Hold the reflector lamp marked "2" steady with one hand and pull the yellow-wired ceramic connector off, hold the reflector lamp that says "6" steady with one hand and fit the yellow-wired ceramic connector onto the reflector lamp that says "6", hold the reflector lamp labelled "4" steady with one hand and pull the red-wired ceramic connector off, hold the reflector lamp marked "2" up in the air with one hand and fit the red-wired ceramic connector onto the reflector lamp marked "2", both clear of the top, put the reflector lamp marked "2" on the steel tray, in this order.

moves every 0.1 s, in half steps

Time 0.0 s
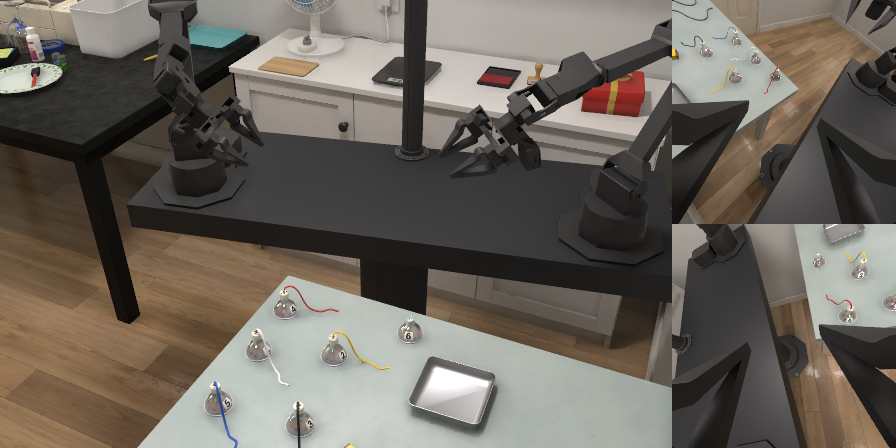C534 R451666556572567479462512408066 L540663534420559486486505599066

R501488497496500498500 L497484499498500504464
R503488493494498499500 L494482494496502505500
R506486487488494500500 L488480489492504503500
R508486474479486501500 L480482482481510500500
R512482462467476504500 L473482475472516496500
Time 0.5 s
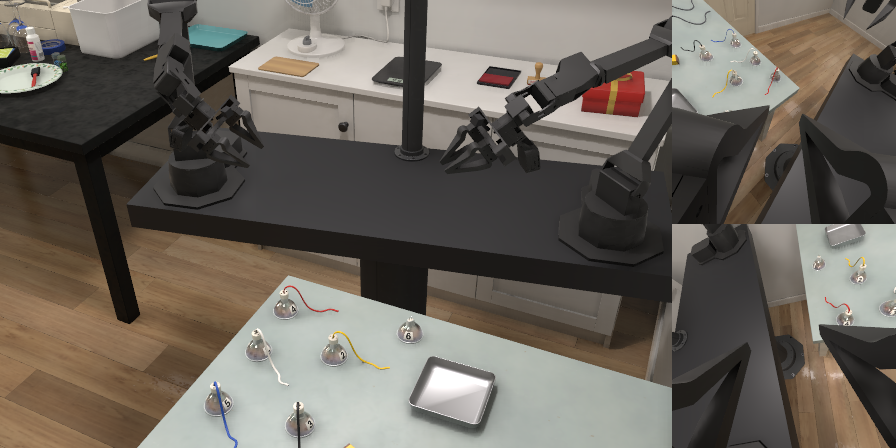C534 R452667555572566479467506406066 L539663533421559486491511599030

R518484446455466507500 L463484467458528493500
R526486432444456511500 L453486458445540492500
R532490419431448514500 L446490451433548487500
R533494409423440517500 L440496445428556486500
R534498403417436518500 L435502441422560485500
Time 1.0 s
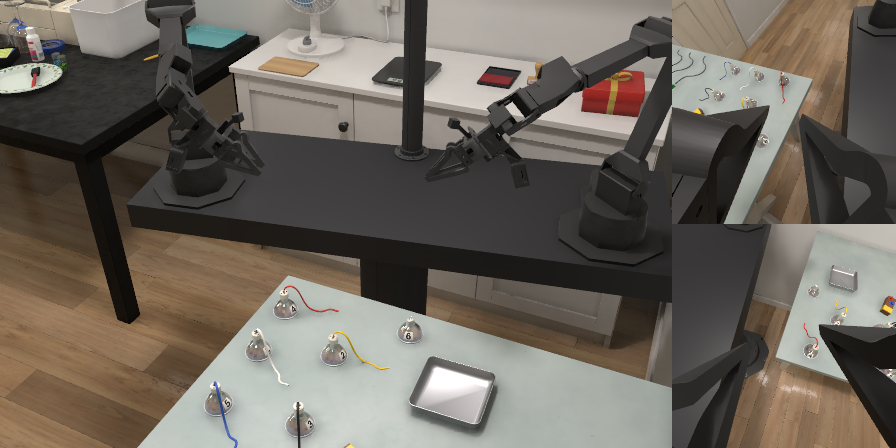C534 R456668541572565477503464407066 L530666526423562487526550583030

R538500399416434519500 L431504434421564483500
R543504398415434522500 L431506430421566483500
R546510399413434523500 L433508426421566483500
R547516401413434523500 L437514424422566485500
R546524403414434525500 L439522425423568486500
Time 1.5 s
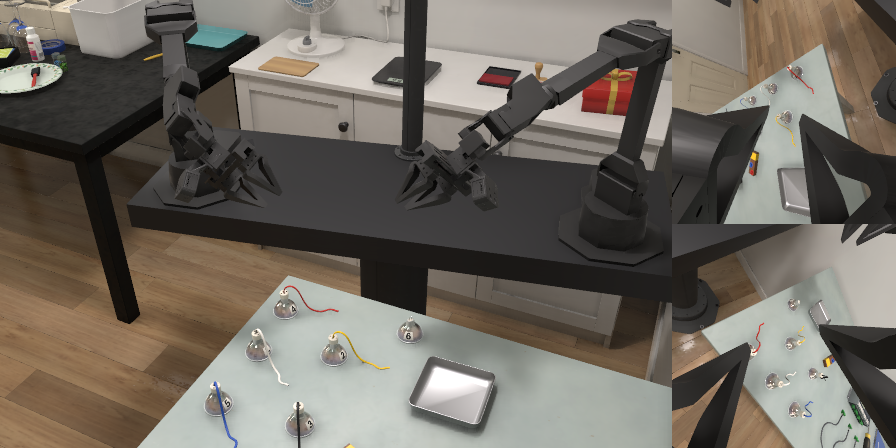C534 R462673522572564474549426454066 L518672514426567488563574523030

R546530403414436525500 L441526424424570488500
R547534405414436525500 L443530420424570488500
R548538407415436527500 L447530418424570491500
R546542408414436528500 L449532418424570491500
R547544412416438528500 L454534422426570491500
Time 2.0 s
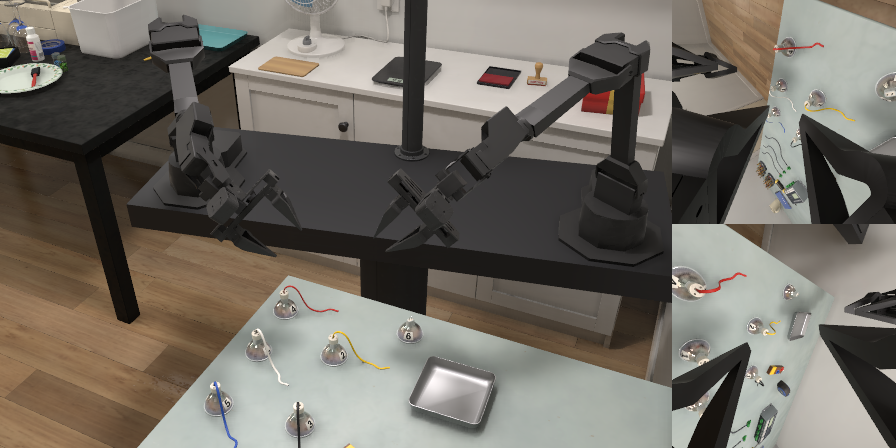C534 R470685505572564472570434527066 L508683500428569490563559449030

R546546418419440529500 L456538426429568492500
R541546425425444527500 L461538430435564493500
R537546435430448524500 L465534432439558496500
R532542442438452522500 L471528438445552499500
R528538450444458520500 L479522443451546500500
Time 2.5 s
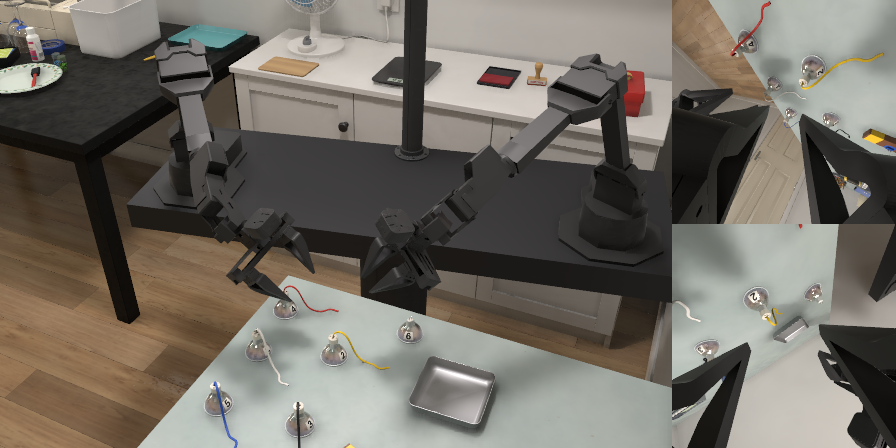C534 R476699492570564469559472576066 L502695489429570493532523408030

R526528458451464516500 L483516449458538500500
R526522465457470515500 L486508455463532502500
R523512472464476510500 L486502462471526502500
R520504476472482508500 L487494468476520503500
R517494482479488504500 L489488474483512503500
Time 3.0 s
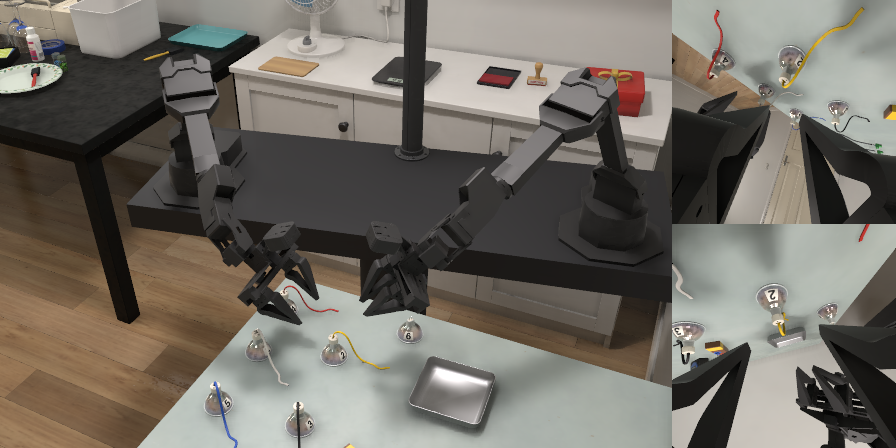C534 R478707487569565468544497590066 L501702483430571493511502401030

R514484484
hold
hold
R511476491
R516486488 L486478492494502506500
R523498484 L477484498493504504500
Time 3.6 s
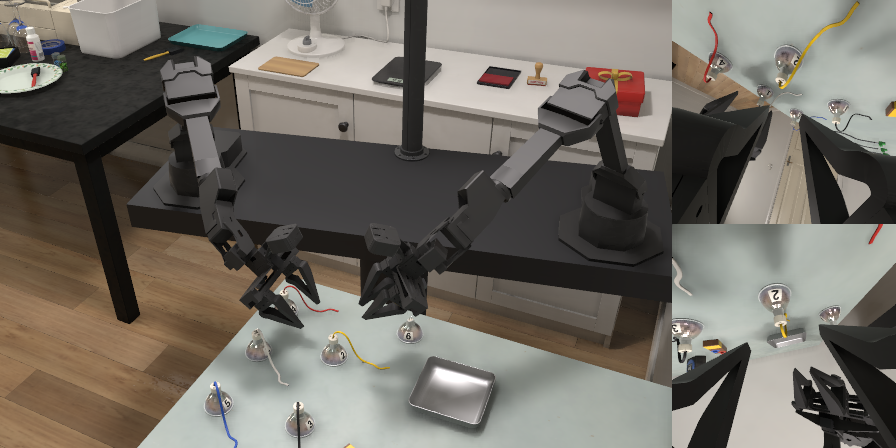C534 R479708487569564467543500590066 L500703482430571493509500400030

R531514478493500497500 L467496499490506504500
R538526474492502495500 L458508505486508504500
R543536474 L450518507483510503500
R542542476494504494500 L449520508483510503500
R545540477494504494500 L449518506486508504500
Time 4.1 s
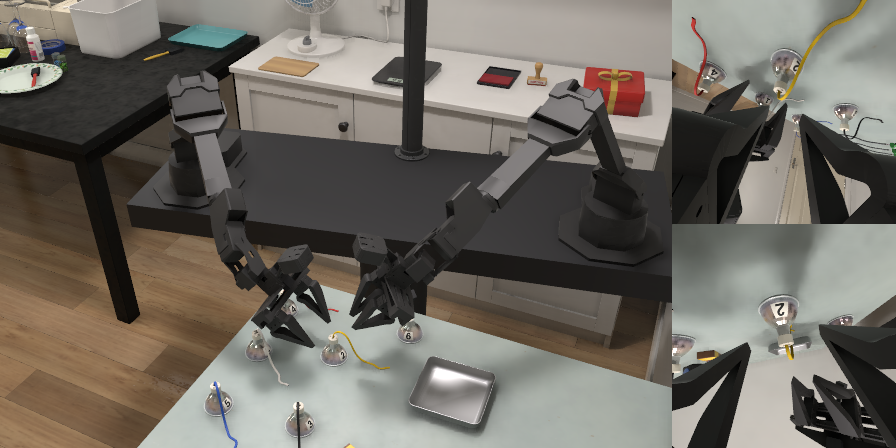C534 R484718483569563466544500590066 L495710483430571493505494400030

R547534478494504494500 L453514503486508504500
R543520478 L459506502
R538506481492502495500 L465496500
R527492486 L473486498
R518482487 L479478497494502506500
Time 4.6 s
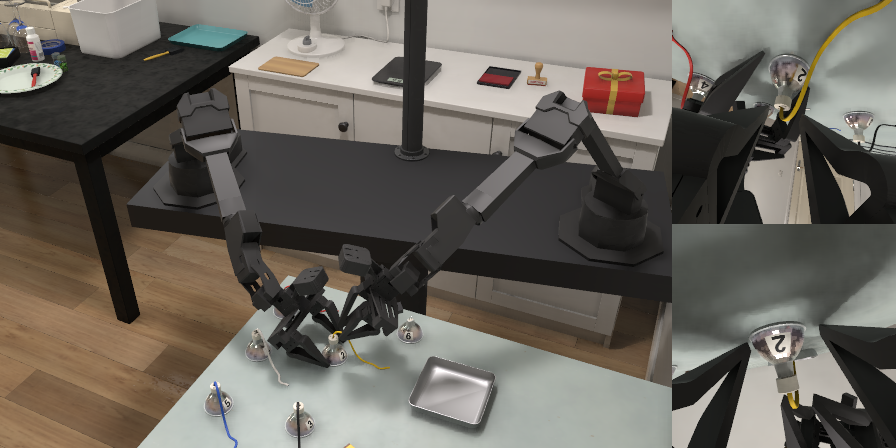C534 R490727481569562464546500589066 L490716484431572492502490400030

hold
hold
R508472490493500497460 L483474499
R505466490493500497460 L479478501
R505466490493500497460 L473482502497500507500
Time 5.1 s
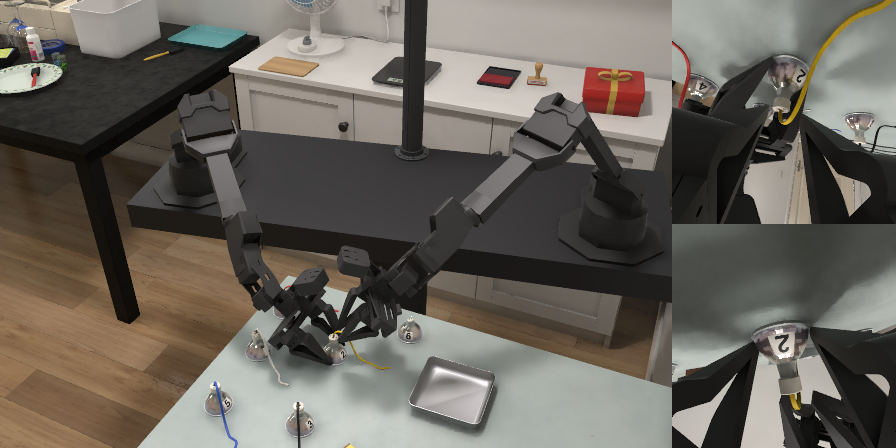C534 R490727481569562463546501589048 L490717484431572492502490400030

R504466491495500496490 L470484505
R504466491495500496490 L470484505
R504466491495500496490 L473482505
hold
hold
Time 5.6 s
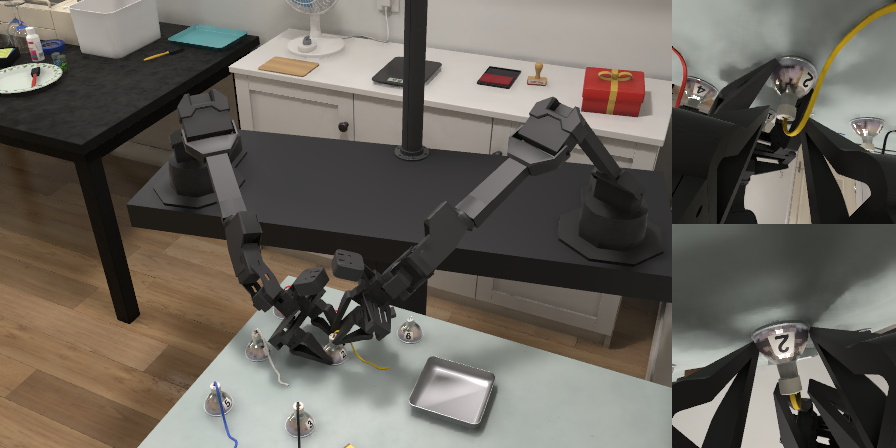C534 R490727481570562464546500589048 L487719485431572492501490400030

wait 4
L485464495495498508470
L487458494
hold
L488458496
hold
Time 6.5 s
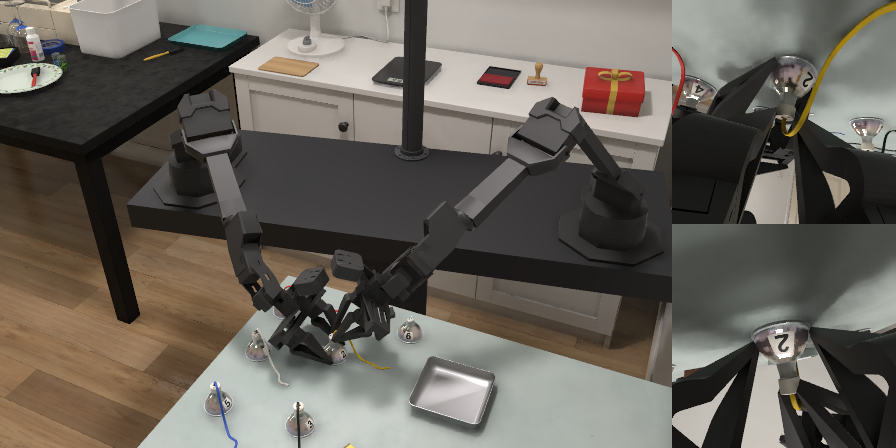C534 R490727481570562464546500589048 L487719485431572491502490401016

hold
R496480490497500499500 L481424488492498514500
R490496492498500501500 L474392481489498521500
R487508494499500503500 L470374478489496523500
R482518494500502504500 L468362475487496525500
R480526494503502505500 L465356474488496526500
R478530495 L464352475486496527500
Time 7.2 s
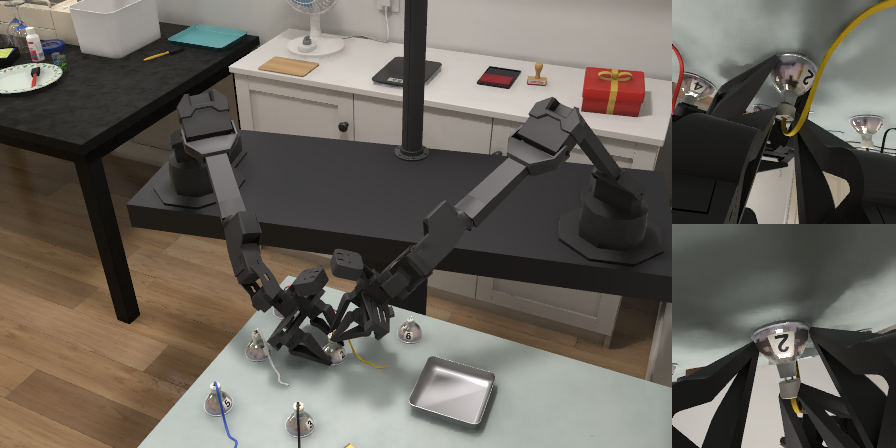C534 R489727481569562464546501589048 L486717484430570491503490401016

R480532498 L465352477
R483526499 L474380485
R491504496499500503500 L483418492
R499480491497500499500 L484428493
R501476490496500498500
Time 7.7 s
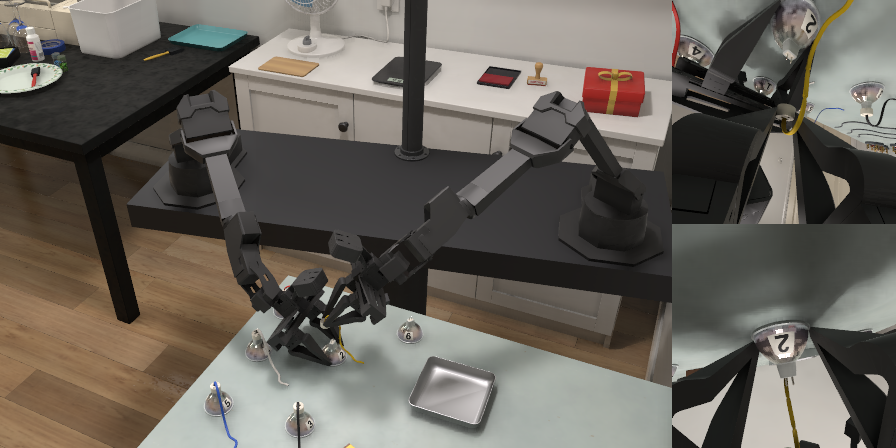C534 R489727481570562464545500589048 L484708482426566488505487401016

hold
hold
L486434497
hold
hold
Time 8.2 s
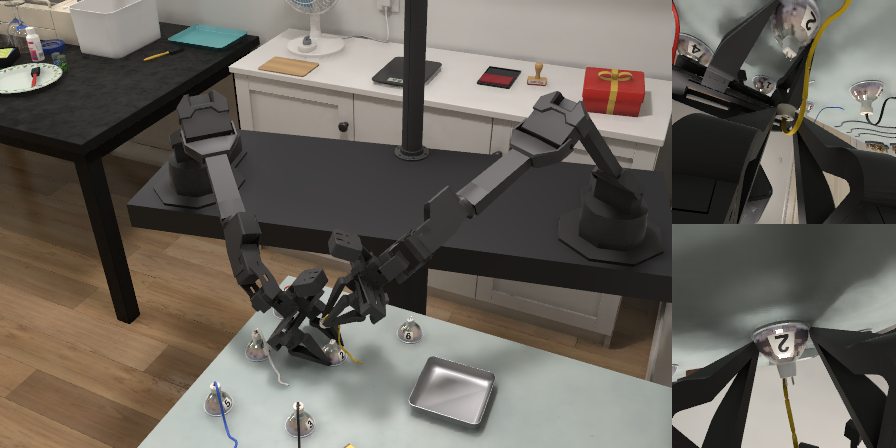C534 R489727481570562464545500589048 L484707482426566488505487401016

R501476490496502498518
hold
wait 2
R503470489 L489436497
R506446480492500495500 L506442499495504510500
R515418474490498495500 L528448504495508508500
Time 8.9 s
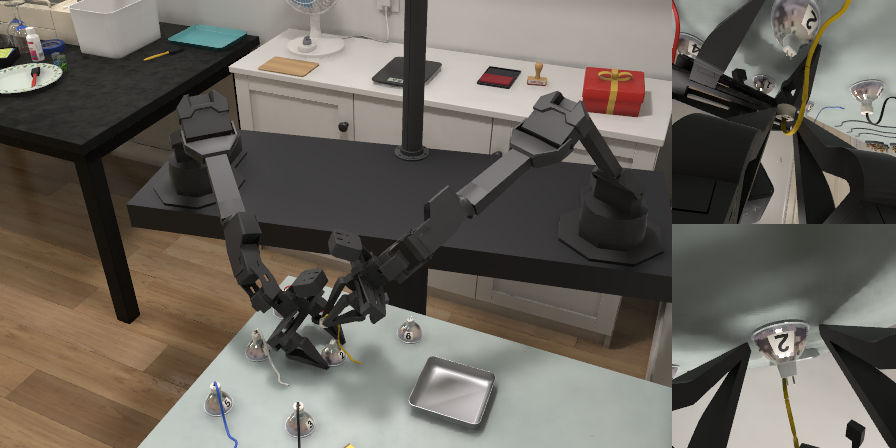C534 R489727481569563464546500589066 L483707482425565488504487401016

R534388479489494493500 L566456511497522502500
R554368492488490491500 L598460514496534498500
R578364513486484492500 L620462515497548495500
R597372534486480492500 L626464518499556494500
R605404555488480496500 L628470524500560493500
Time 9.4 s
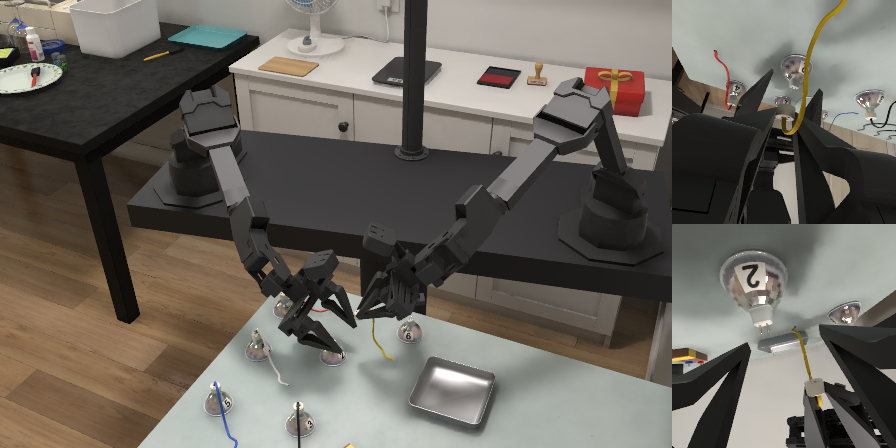C534 R497716481572561468541500591066 L501708487429570507477486404016

R602434566492482498500 L624474529499560491500
R592466568496486500500 L617474529499554494500
R578492565499488503500 L605474525497544495500
R558494549 L582474518496532498500
R542488530498496501500 L558474511496520500500
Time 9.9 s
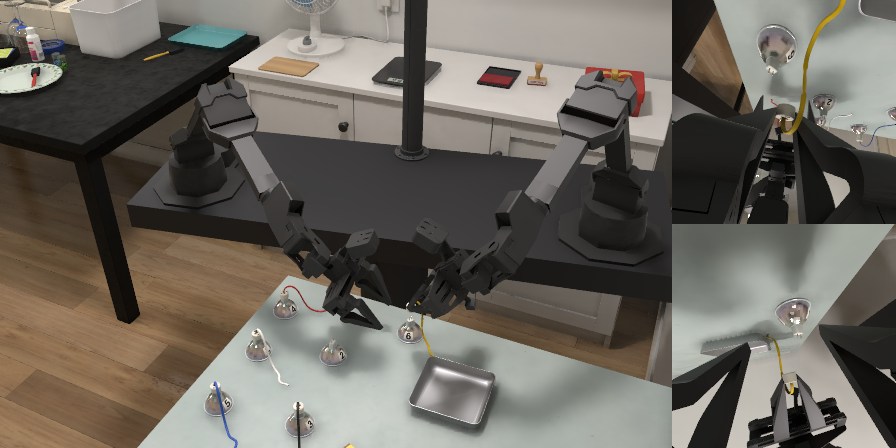C534 R514716495574563476531500595066 L524710492441575532444491418016

R523484514 L532472506
R512482504
R506480499498500497500 L505470497496502505500
hold
hold
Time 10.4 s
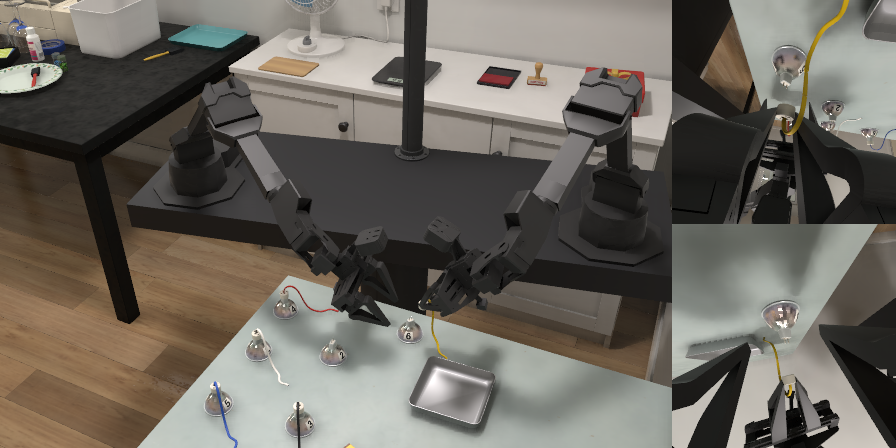C534 R516716497574564477530500595066 L528710494444575535439492421016

hold
R519492493495498496500 L493484500498500504500
R533504489494498494500 L484496505500502504500
R547518485493498493500 L476502508
R556520484 L470506509501502506500
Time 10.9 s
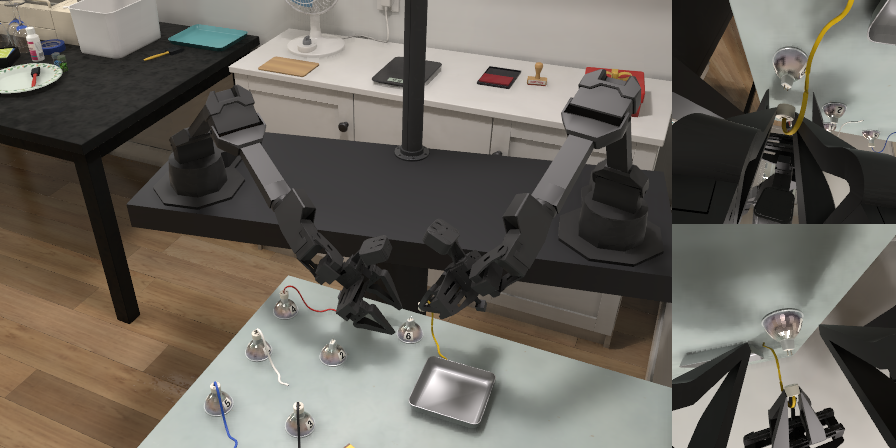C534 R519722496574563477530500596066 L528712495444575536439493421016

R554516485 L470500509
R546506488 L473494505
R533492489494500494500 L479490501497502507500
R521482489
hold
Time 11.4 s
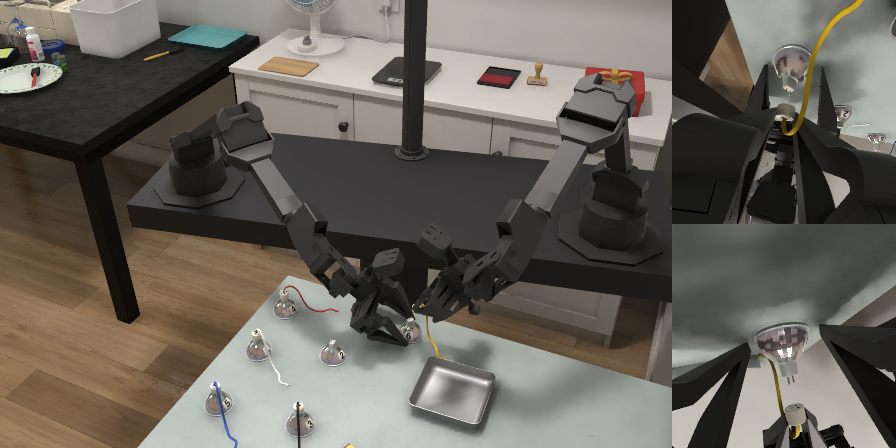C534 R524727495575562477529500596066 L526714496444574538439494421016

hold
R512468493495500496460 L483484499
R509462492494500494460 L479488501
R508460490494500494460 L476490503
R508460490494500494490 L474492504
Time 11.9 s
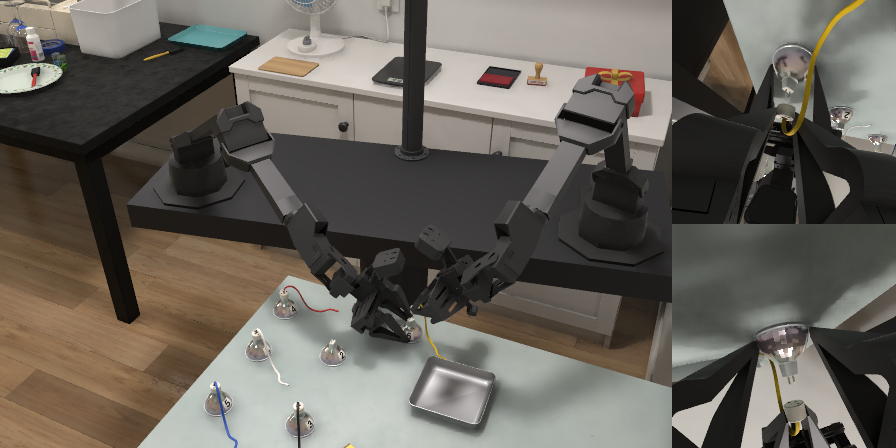C534 R524727495575562477529500596048 L525715497444574538439494421016

R508460490494500494490 L473492502
R508460490494500494490 L475490501497502507500
L478486499
hold
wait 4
L492488495
